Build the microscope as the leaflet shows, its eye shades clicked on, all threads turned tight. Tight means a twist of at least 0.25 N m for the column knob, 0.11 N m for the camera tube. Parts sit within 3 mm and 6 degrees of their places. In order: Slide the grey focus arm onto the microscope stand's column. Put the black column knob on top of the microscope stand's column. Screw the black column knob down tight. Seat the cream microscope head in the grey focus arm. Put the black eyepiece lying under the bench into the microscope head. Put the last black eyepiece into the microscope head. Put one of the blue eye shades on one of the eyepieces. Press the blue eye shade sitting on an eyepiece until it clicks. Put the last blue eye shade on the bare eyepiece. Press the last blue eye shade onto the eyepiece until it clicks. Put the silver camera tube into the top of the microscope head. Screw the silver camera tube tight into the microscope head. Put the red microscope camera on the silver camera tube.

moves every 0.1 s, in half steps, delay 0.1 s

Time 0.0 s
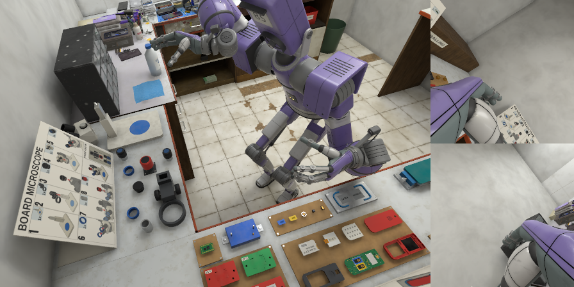C550 R449606442417521448444478580096t515488623i521606624m504606625r487607622e485578512 L550641354408491538538505592096t515512623i521394624m504394625r487393622e614711399

hold
R500496500 L500496500
R500488500e516480500 L500490500e520484502
R502478502e524462501 L502478500e532470507
R504468502e526454499 L502470500e530460507
R502462500500500500500e524450501 L500462500e528454503
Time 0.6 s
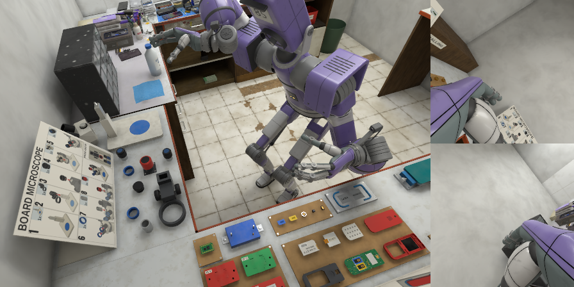C550 R449601442417521448444478580096t515488623i521606624m504606625r487607622e489571512 L550636354408491538538505592096t515512623i521394624m504394625r487393622e619705399

R500454500e520450502 L500454500e528450497
R500446500e516454506 L500446500e528446491
R500446500e510458506 L500446500500500502500e522448490
R500456500e504462504 L500454500e516454496
R500464500e502464500 L500464500e510460502
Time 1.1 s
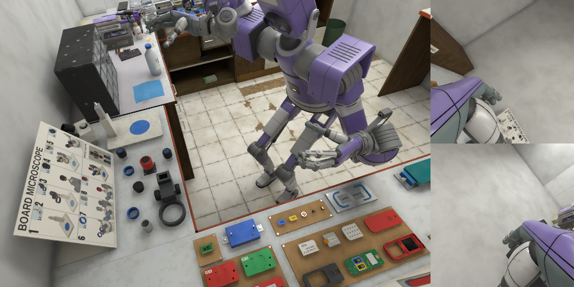C550 R449588442417521448444478580096t515488623i521606624m504606625r487607622e493559513 L551623355408490538538506592096t515512623i521394624m504394625r487393622e625691397

R500460500e502462502 L500462500e510458500
R500456500e502462502 L500458500e510456496
R500460502e502462502 L500458500e508458498
R500458502498500502500e502460502 L500458500e508456500
R500454500e504458502 L500454502e510454498
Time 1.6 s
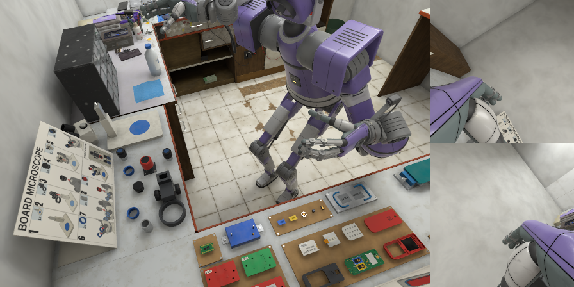C550 R449576442417520447444478580096t515488623i521606624m504606625r487607622e494548514 L550611354408490538538506592096t515512623i521394624m504394625r487393622e628679397

R500458500500500500500e502460500 L500458502e508456500
R502458500e502460502 L500458500498500500500e508456500
R502456500e502460502 L500456500e508454500
R502454500e502458502 L502456500e508454500
R500456502e502458502 L502458500e506454502
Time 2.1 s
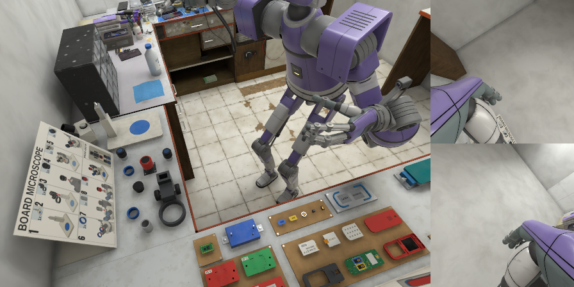C550 R450564442417520448444478580096t515488623i521606624m504606625r487607622e494537514 L551599355408490538538507592096t515512623i521394624m504394625r487393622e630667396

R500460502e500460500 L500460500e504456504
R500456500e500458500 L500454500e508452502
R500458500e500458500 L500458500e508452504
R500460500e500458500 L500460500e508454504
R500460500e500460500 L500458500e510452504
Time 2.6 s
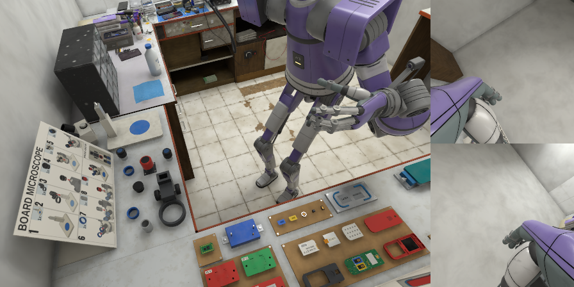C550 R450553442417520448444478580096t515488623i521606624m504606625r487607622e495526515 L551588355408490538538507592096t515512623i521394624m504394625r487393622e632654397

R498466498e498462496 L500464500e510454508
R498476498e498464494 L498476498e508458516
R496490498502500498500e496476494 L498490498502500498500e510470512
R496500496 L498500498e512484504
Le508496500
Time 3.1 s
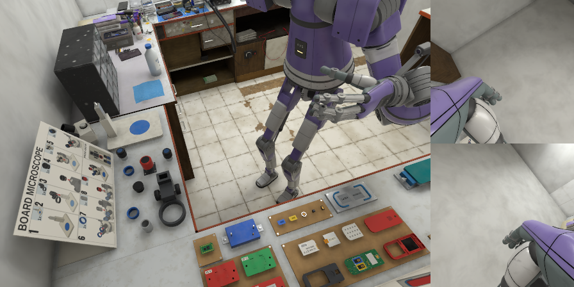C550 R449548441417521448444478580096t515488623i521606624m504606625r487607622e494519513 L550583354408491538538505592096t515512623i521394624m504394625r487393622e634645400

hold
R502494502
hold
hold
R498500504500500498500
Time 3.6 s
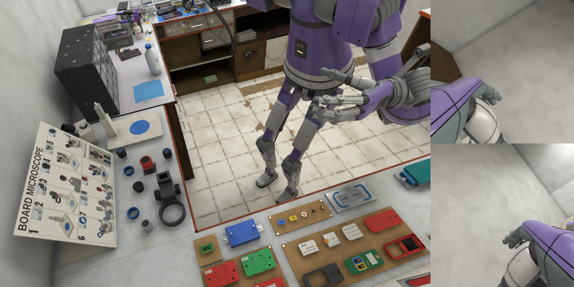C550 R449548441417521448444478580096t515488623i521606624m504606625r487607622e494519513 L550583354408491538538505592096t515512623i521394624m504394625r487393622e635645400

R492508514498502492500
R479520528494506484500e499506524
R469536541491508476500e503506534
R465550553487510468500e503510546
R465566563481514458500e501518558
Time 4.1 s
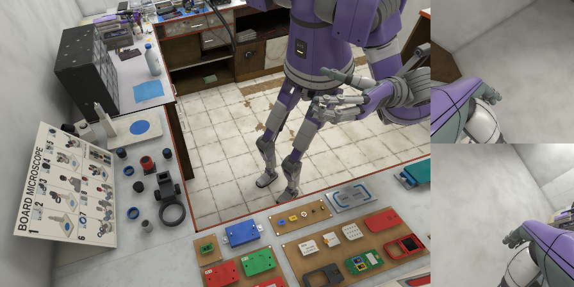C550 R442557450419533451446493584096t515488623i521606624m504606625r487607622e493521521 L550583354408491538538506592096t515512623i521394624m504394625r487393622e635645400

R467584569473516447500e503526566
R475598569463516439500e502534576
R489610566451518433500e504544584
R507616550439518429500e504554584
R523618526428520422500e502568582
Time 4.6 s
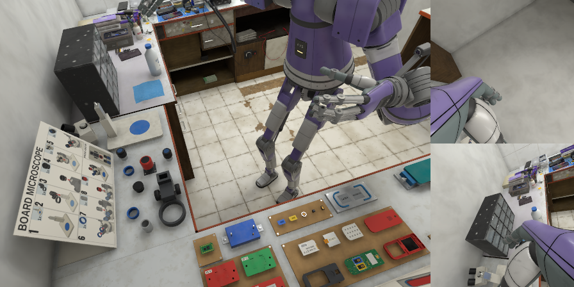C550 R438585466438554443472552581096t515488623i521606624m504606625r487607622e494532541 L550583354408491538538505592096t515512623i521394624m504394625r487393622e635645400

R538602499418522422500e500580578
R547590471408526418500e496594572
R545564449402530420500e495602560
R537540431398534418500e491612548
R526516423398540418500e487618532
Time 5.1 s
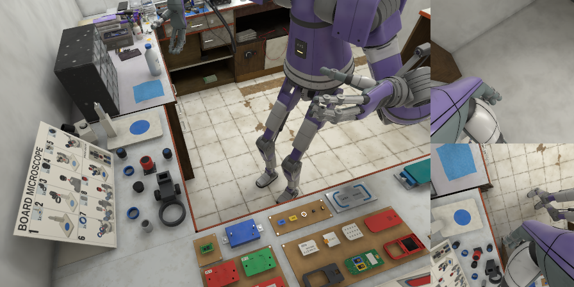C550 R450605456454530417545589508096t515488623i521606624m504606625r487607622e492557559 L550583355408491538538505592096t515512623i521394624m504394625r487393622e635645400

R510504420402544414500
R494500424410546414500
R482512426420550410500e474620477
R477528430434550409500e473610463
R484546428450544411500e469594449
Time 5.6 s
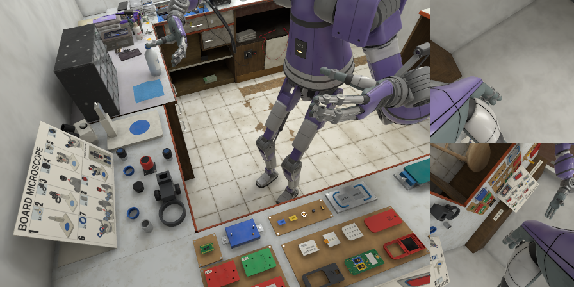C550 R448608437432514428573507432096t515488623i521606624m504606625r487607622e486589556 L550583355408491538538505592096t515512623i521394624m504394625r487393622e635645400

R494570426464540411500e471592439
R510582424478534416500e471578431 L500498500500500500500
R530602425494530418500
R546600429504524428500
R559594437511516440500
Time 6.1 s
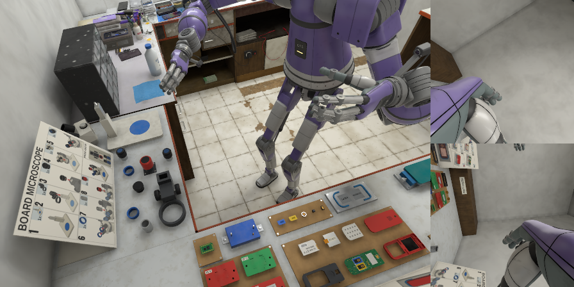C550 R452632417438556445530453417096t515488623i521606624m504606625r487607622e479608538 L550583354408491538538505592096t515512623i521394624m504394625r487393622e635645399

R567588447517510448500e481528432
R567576459521508456500e483516440
R563564471521506466500e487510446
R554552479519502474500e489508458
R542536487514500482500e493504468
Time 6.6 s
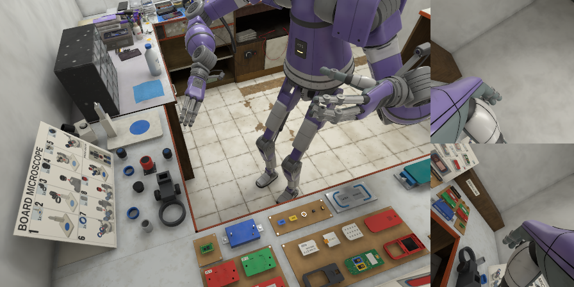C550 R470653408461584462507461408096t515488623i521606624m504606625r487607622e475614522 L550583354408491538538505592096t515512623i521394624m504394625r487393622e635645400

R528522495510500488500
R512508498
hold
hold
hold
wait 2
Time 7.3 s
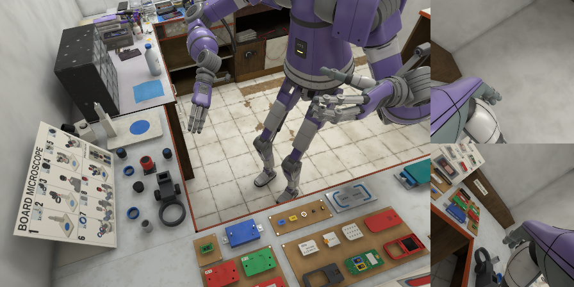C550 R474656407465587466505465406096t515488623i521606624m504606625r487607622e475614520 L550583354408491538538505592096t515512623i521394624m504394625r487393622e635645400

B503497501
B508492504
B515486506
B521481509
B526476511
B530473513
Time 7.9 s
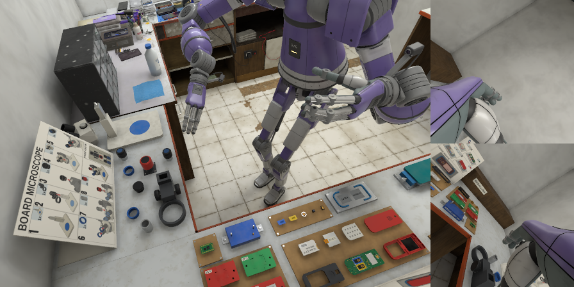C550 R466656406466587465507465407096t515488623i521606624m504606625r487607622e462614518 L543583355407491536536505593096t515512623i521394624m504394625r487393622e625645402

B533469514
B536467515
B539465516
B540464517
B539464517
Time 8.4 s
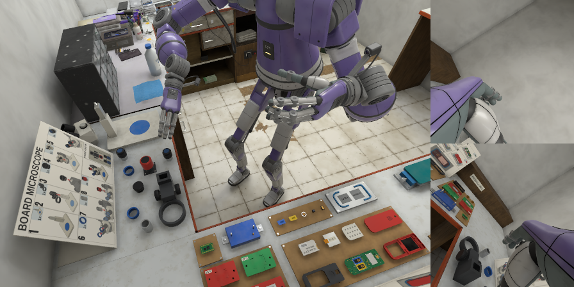C550 R444656401468587463512465407096t515488623i521606624m504606625r487607622e433614512 L524583354405491531530505595096t515512623i521394624m504394625r487393622e602645406

B537466516
B535468515
B532471514
B528474512
B523479510
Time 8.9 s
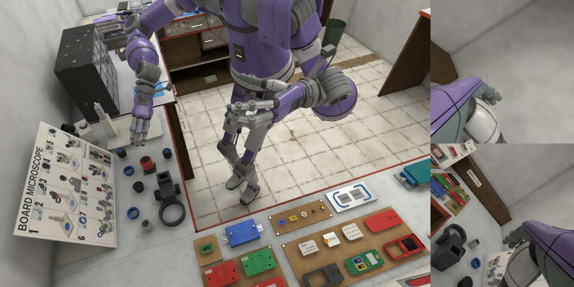C550 R422656395470587461517465408096t515488623i521606624m504606625r487607622e406614506 L505583353404491525525505597096t515512623i521394624m504394625r487393622e581645409

B517484507
B512489505
B506494503
hold
hold
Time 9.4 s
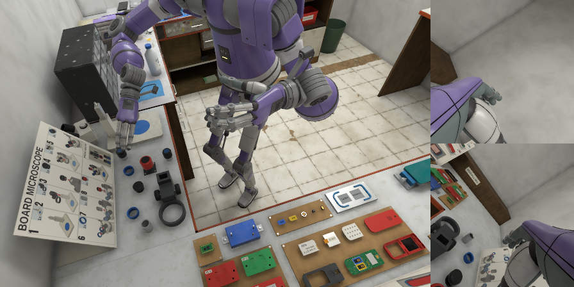C550 R414657392471587461519465408096t515488623i521606624m504606625r487607622e397614504 L497583352403491523523505597096t515512623i521394624m504394625r487393622e574645410

hold
hold
hold
hold
Rr500497501
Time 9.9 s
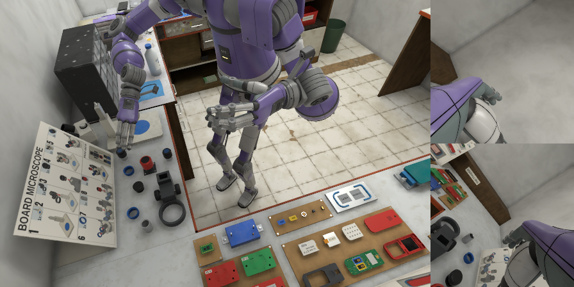C550 R414656392471587461519465408096t515488623i521606624m504606625r487607622e398614504 L498583352403491523523505597096t515512623i521394624m504394625r487393622e574645410

Ri501500500m501500500r500476499
Ri502500500m502500500r501442481
Ri502500500r502440455
Rr503461449
hold
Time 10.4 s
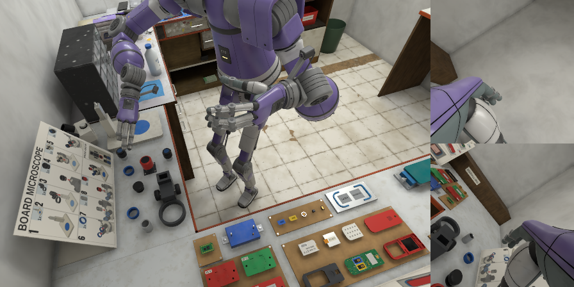C550 R414656392471587461519465408096t515488623i523606624m506606625r489544592e398614504 L498583352403491523523505597096t515512623i521394624m504394625r487393622e574645410

Ri501500500
Rr500500494
R504502496502500500500t500504501i500493501m500496500
R512512486510498496500t500509501i500488501m500490500
R523522472516494494500t500511501i500486501m500488500
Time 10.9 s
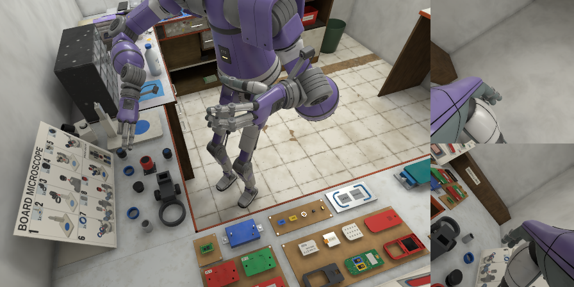C550 R415657392471588462519466408096t515490624i524601625m506604625r490540566e397614501 L498583352403491523523505597096t515512623i521394624m504394625r487393622e574645410

R533532461524492493500t500513500i500488500m500488500
R541538453528492491500t500511500i500496500m500489500
R541540453530492491500t500506500i500496500m500495500
R541540453530492491500i501500500m501500500
R543540451530492489500t500509500i500495500m500498500r500501499
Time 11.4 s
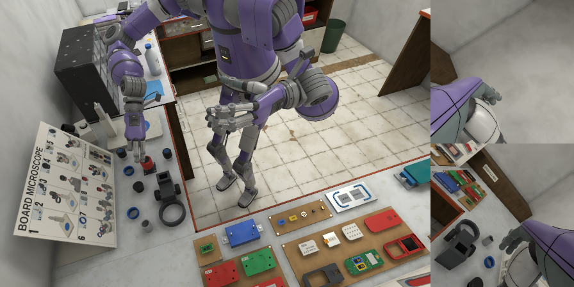C550 R425667382480596483524488404068t515506624i524588626m506588625r490540566e399613479 L498583352403491523523505597096t515512623i521394624m504394625r487393622e574645410

R541538453528492489500t500501500i500501500m500499500r500501500
R533532461524494493500t500509500i499496500m500495500r500500499
R525524473518496494500t500497500i500501500m500499500r500500501
R512510486m500499500e511492472
Ri500501500
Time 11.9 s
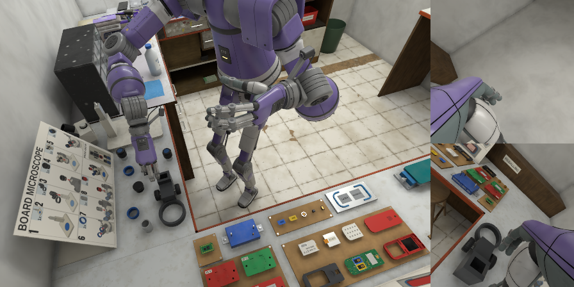C550 R434675372488599504530507405060t515511624i524585626m506586625r490540566e406612461 L498583352403491523523505597096t515512623i521394624m504394625r487393622e574645410

hold
hold
R512518504500498500500t500504500i500497500m500496500
R524536507t500505500i500496500m500495500
R524552507t500505500i500496500m500495500
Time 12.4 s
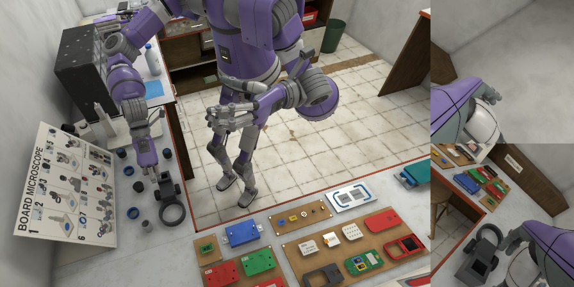C550 R436678373488599504530507405061t515509624i524585626m506584625r490540566e407614461 L498583352403491523523505597096t515512623i521394624m504394625r487393622e574645410

R518558504t500505500i500496500m500495500
R508552502t500504500i500495500m500495500
R502540500t500504500i500495500m500495500
R500524500t500504500i500495500m500495500
Rt500504500i500495500m500495500
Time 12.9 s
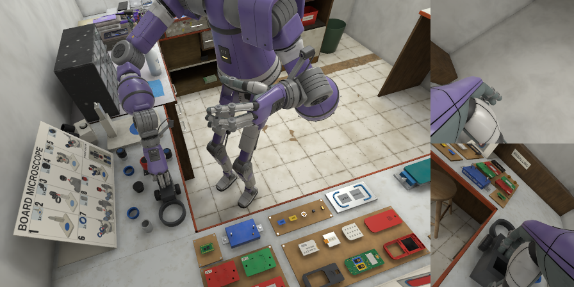C550 R439690373488599503531506405046t515516624i523577625m506577625r490540566e411620461 L498583352403491523523505597096t515512623i521394624m504394625r487393622e574645410

Rt500504500i500495500m500495500
Rt500504500m500495500
R498510506t500499500m500495500
Ri500495500m500495500
Rm500499500
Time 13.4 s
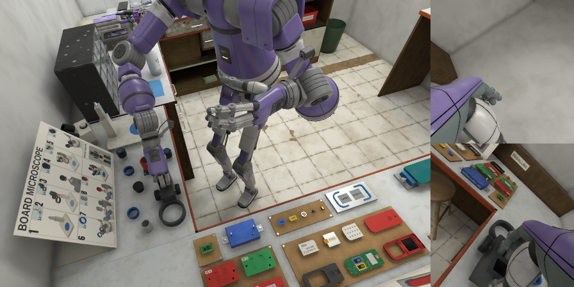C550 R439690373488599502531505405040t515517625i523574625m506569626r490540566e411620461 L498583352403491523523505597096t515512623i521394624m504394625r487393622e574645410

hold
Ri500495500
hold
Ri500494500
hold
Ri500494500
Ri500493500
hold
Ri500492500
Rt500509499i500494498m500495498r500500499
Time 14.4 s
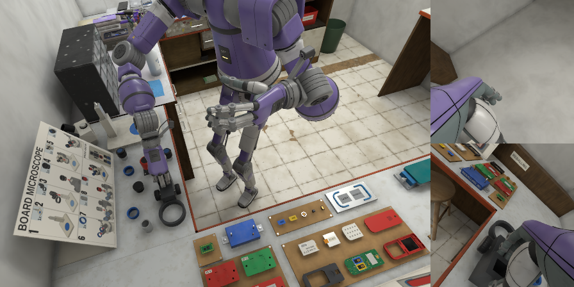C550 R439689373489599502531505405037t515517625i524569627m506570626r490540566e411620461 L498583352403491523523505597096t515512623i521394624m504394625r487393622e574645410

Rt501525495i499487496m500488496r500500497
Rt503537488i498480493m499482493
Rt504539486i497478492m499481492r500500497
Rt504539486i497477492m499480492r500500497
R498508506
R498494506r500500497
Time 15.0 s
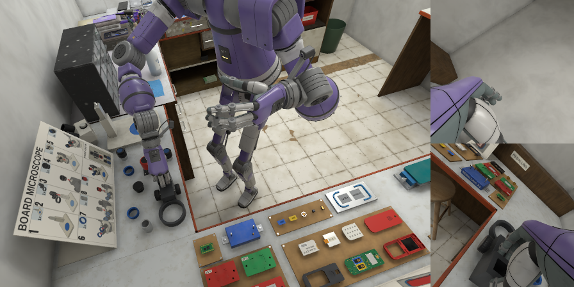C550 R439690373488599502531506405033t515521624i523568625m506568625r490541562e411620461 L498583352403491523523505597096t515512623i521394624m504394625r487393622e574645410

R498476508r500500497
R498454518500492500500
R499438534500482500500t504539485r500501497
R499430556500474500500e453454543
R498432574500466500500e449450557
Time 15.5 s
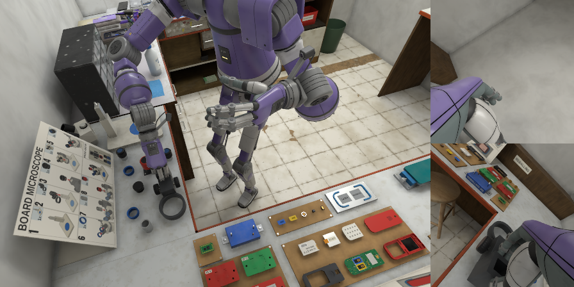C550 R439681379487599503538507408032t515521624i523569626m506568626r490541558e404613467 L498583352403491523523505597096t515512623i521394624m504394625r487393622e574645410

R498436582500462498500m500479490r500501499e453452563
R498442580500462498500e461456563
R494440580498462498500e467454565
R488438580500460498500e471454569
R476440578500462498500e477456570
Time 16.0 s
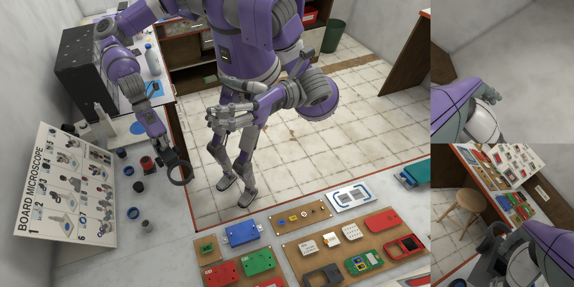C550 R437665400487599498567507426032t515521624i524568626m508569626r490542556e393601484 L498583352403491523523505597096t515512623i521394624m504394625r487393622e574645410

R462440575500462498500e480458574
R453448567500462498500e489464564
R445452559500460498500e493470556
R433454551500462498500e497474548
R421456548500462498500e499480538
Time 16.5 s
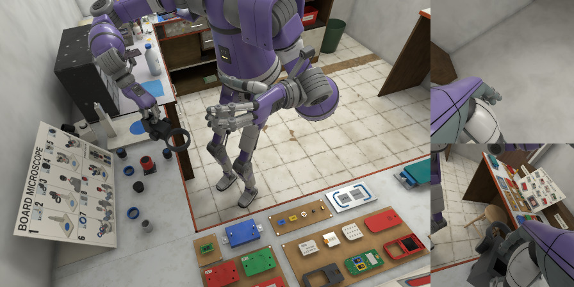C550 R425652418488599494589508455032t515521624i524568626m508569626r490542556e390592501 L498583352403491523523505597096t515512623i521394624m504394625r487393622e574645410

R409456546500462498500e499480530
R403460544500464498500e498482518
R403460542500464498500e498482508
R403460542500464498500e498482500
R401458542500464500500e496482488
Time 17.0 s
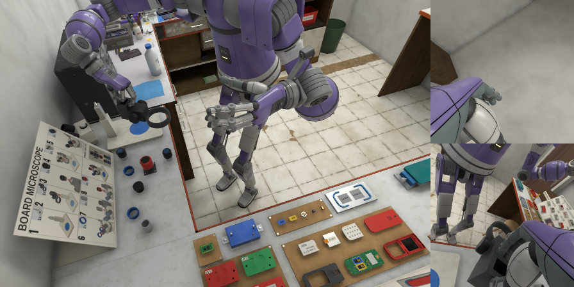C550 R401642430492599490599507487032t515521624i524568626m508569626r490542556e390588505 L498583352403491523523505597096t515512623i521394624m504394625r487393622e574645410

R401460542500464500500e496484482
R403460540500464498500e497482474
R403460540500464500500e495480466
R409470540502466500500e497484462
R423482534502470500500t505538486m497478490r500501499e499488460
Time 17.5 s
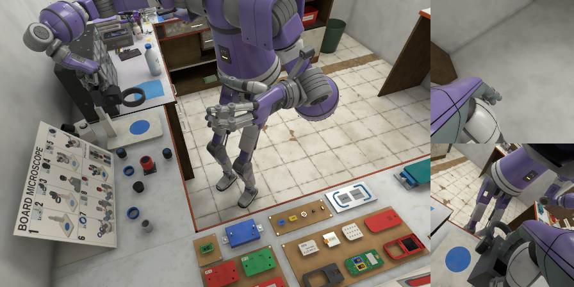C550 R375632440495599487598507520032t515521624i524568626m508568626r490542556e389583499 L498583352403491523523505597096t515512623i521394624m504394625r487393622e574645410

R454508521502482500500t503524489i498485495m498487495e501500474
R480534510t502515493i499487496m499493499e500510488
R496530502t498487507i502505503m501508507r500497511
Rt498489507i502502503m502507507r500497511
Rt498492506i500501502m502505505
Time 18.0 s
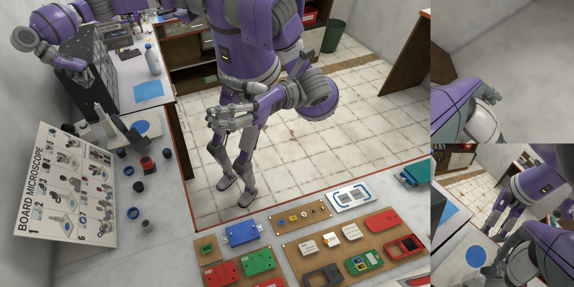C550 R367635444497599488595507531000t516543620i524555624m505551622r490541561e389584495 L498583352403491523523505597096t515512623i521394624m504394625r487393622e574645410

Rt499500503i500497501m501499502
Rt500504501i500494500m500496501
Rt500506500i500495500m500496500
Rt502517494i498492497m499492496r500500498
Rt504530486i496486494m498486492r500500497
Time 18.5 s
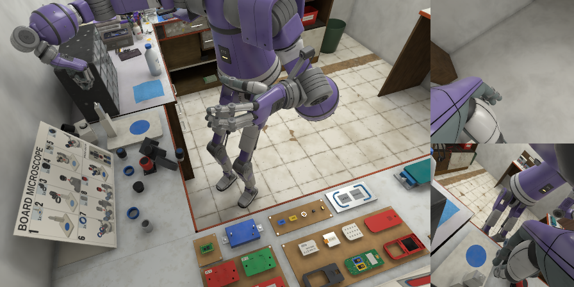C550 R367635444497599488595507531000t515541625i524551626m507551626r490540566e389584495 L498583352403491523523505597096t515512623i521394624m504394625r487393622e574645410

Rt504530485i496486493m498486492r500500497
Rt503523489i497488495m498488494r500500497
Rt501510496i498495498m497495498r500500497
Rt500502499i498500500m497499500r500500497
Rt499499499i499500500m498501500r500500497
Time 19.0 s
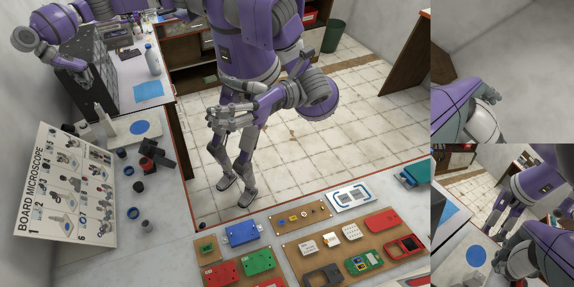C550 R367635444497599488595507531000t516545624i525550625m507550625r490540561e389584495 L498583352403491523523505597096t515512623i521394624m504394625r487393622e574645410

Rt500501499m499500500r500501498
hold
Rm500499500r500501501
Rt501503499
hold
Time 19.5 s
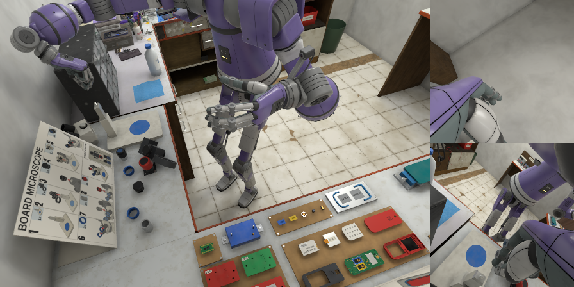C550 R367635444497599488595507531000t515543624i525551626m505551625r490541560e389584495 L498583352403491523523505597096t515512623i521394624m504394625r487393622e574645410

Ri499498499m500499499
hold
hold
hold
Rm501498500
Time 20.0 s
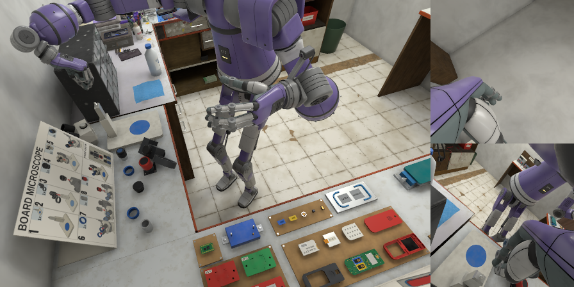C550 R367635444497599488595507531000t516543624i525551625m505550625r490542560e389584495 L498583352403491523523505597096t515512623i521394624m504394625r487393622e574645410

R502502500m500499500
R514510496496504500500t500495501i500506501m501506501r500499501 L506500498500502492500
R530520493490510498500t500478502i502520503m501523502r500499504 L512500496500506482500
R546532489486516498500t500466501i501530502m501534501r500499505 L518502496501510474500
R556538485482518498500t500469499i500524499m500527499r500499505 L522502494501512470500
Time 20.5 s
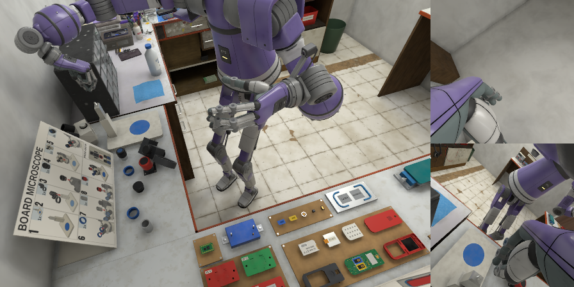C550 R371638443497599483596508526017t516531625i526563627m507564627r490541563e389587502 L499583352404499526526503596096t515512623i521394624m504394625r487393622e580640406

R562542485482520498500i498518497m499516498 L524502495501514466500
R562542485482520498500t500493499i498509498r500500501 L524502495501514466500
R564544485480522498500t499498500 L524502495501512464500
R566544483480522496500m500501500 L522502494501512464500
R564542483480520496500 L522502494501514466500
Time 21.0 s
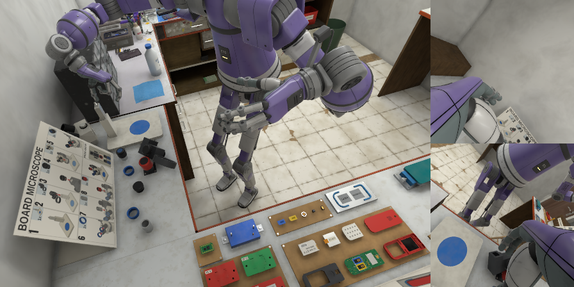C550 R388649438493595469599509506064t515507624i524586625m506586625r490540566e392592516 L506585351412528538537492593096t515512623i521394624m504394625r487393622e590624395

R564544483480520498500e513506540 L522502492501514466500
R562544485480520498500 L520502492501512466500
R564544483480520498500 L520502494501512464500
R564546483480520498500 L522504496501514464500
R564546483480520498500 L522502494501514466500
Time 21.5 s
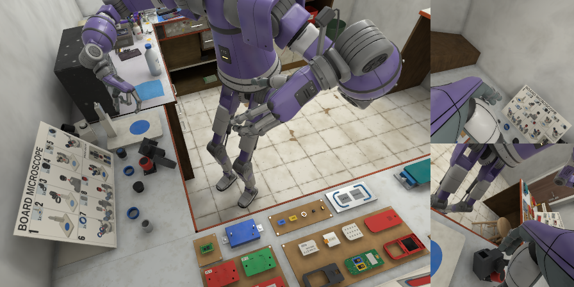C550 R405661433488588454599506486064t515507624i524586625m506586625r490540566e396595525 L513587350431554548543477587096t515512623i521394624m504394625r487393622e594608386

R564546485480520498500 L520502494501514466500
R560542485480520498500 L520504494499512464500
R546536489480520498500 L520504494499512466500
R530528495482520498500 L518504494501514466500
R518524500482520498500 L518506496501514466500
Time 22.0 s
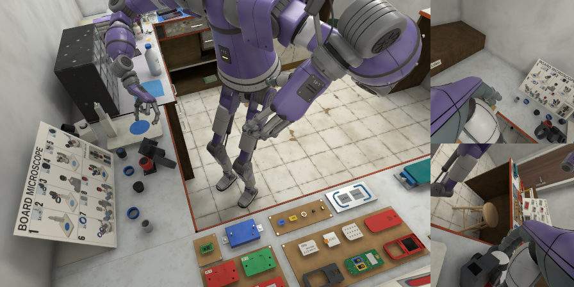C550 R419671429480579442594499466064t515507624i524586625m506586625r490540566e398600528 L520588349457571556544462582096t515512623i521394624m504394625r487393622e594592379

R510522502480520498500 L518506496501512466500
R508520502480520498500 L520506494501512466500
R506518502482520498500 L520506496501514464500
R506518500482518500500 L518506496501512466500
R504516500484518500500 L516504496499512470500
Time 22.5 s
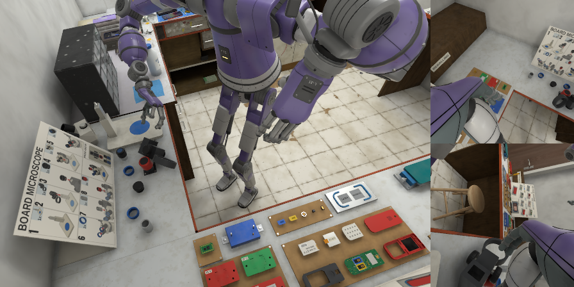C550 R422676429470569434586489450064t515507624i524586625m506586625r490540566e404607534 L526590348490579560539448576096t515512623i521394624m504394625r487393622e592578375

R504514502486516498500 L516506496499512470500
R504514502488514498500 L518506496501512468500
R502512506492510500500 L518506496501512470500
L516506496501510474500
R498500500498502500500 L510506496500506482500
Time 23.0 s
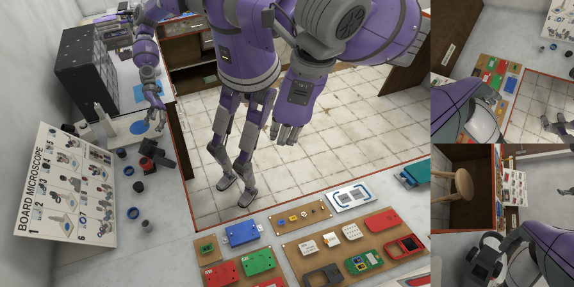C550 R422679430463563431579483441064t515507624i524586625m506586625r490540566e415618541 L532592347518578560531438572096t515512623i521394624m504394625r487393622e588569372

hold
L500500500
hold
hold
R500516496t500506500i500495500m500495500
